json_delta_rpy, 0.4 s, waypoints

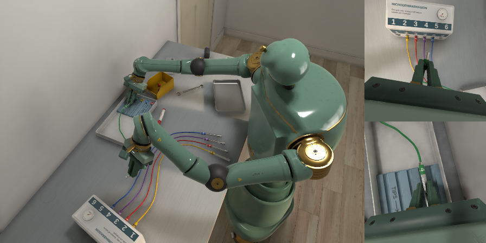R 698 -406 55, 43 34 -83, 81 -55 20, 11. L 677 126 221, 34 24 -91, 58 -81 0, 10. Base. Camera 566 611 1054, -9 -64 -77, -99 16 -1

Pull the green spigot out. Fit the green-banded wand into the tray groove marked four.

{"right": {"position": {"x": -3.4, "y": -2.7, "z": -20.5}, "rotation": {"roll": 0.0, "pitch": -0.4, "yaw": 0.4}, "grip": 0.00}, "left": {"position": {"x": 0.0, "y": -0.1, "z": 0.1}, "grip": 0.00}}
